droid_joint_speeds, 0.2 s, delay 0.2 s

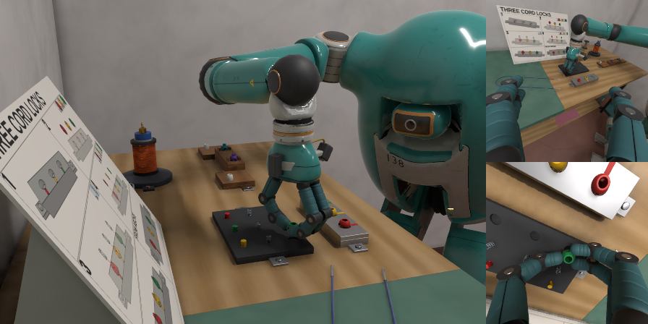R joints 107 42 -64 86 84 -97 -15, 552 -49 22, 0 0 -100, 15 99 0, 10, tips 0 -14 129, 12 13 131, -12 12 131. L joints 42 52 38 117 -69 90 -112, 452 270 216, 36 -87 -33, -91 -41 8, 126, tips 0 75 145, 12 -74 147, -12 -74 147. Torso joints 355. Base. Camera 1120 312 338, -75 -60 -29, -62 78 -2

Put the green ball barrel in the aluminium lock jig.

[-0.10, 0.21, 0.09, 0.60, 0.06, -0.08, 0.83, 0.95, 0.000, 0.000, 0.000, 0.000, 0.000, 0.000, 0.000, 0.000, 0.000, 0.00, 0.00, 0.00, 0.00, 0.00, 0.00, 0.00, 0.00, 0.000, 0.000, 0.000, 0.000, 0.000, 0.000, 0.000, 0.000, 0.000, 0.000, 0.000, 0.000, 0.00]
